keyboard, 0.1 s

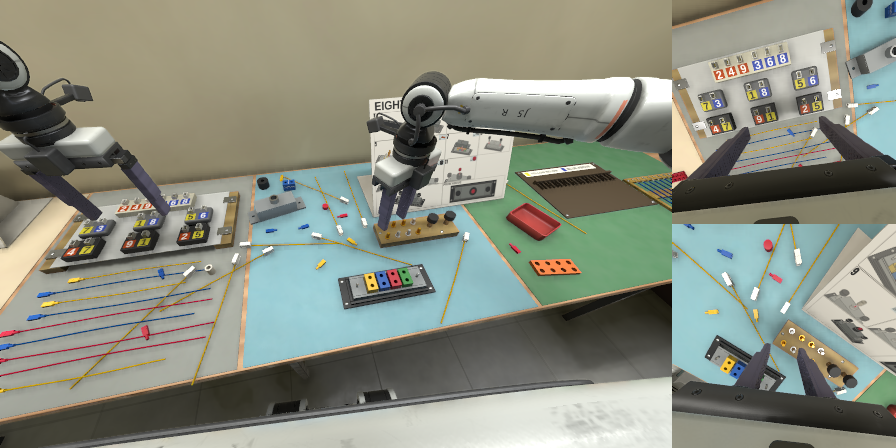R 133 393 349, 0 100 -1, 80 0 59, 50. L -432 338 322, 0 100 0, 100 0 10, 128. Base. Head -6 50. Camera 485, 0 76 65, 100 0 0

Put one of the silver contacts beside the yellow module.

R> a1 f3 w7 e4
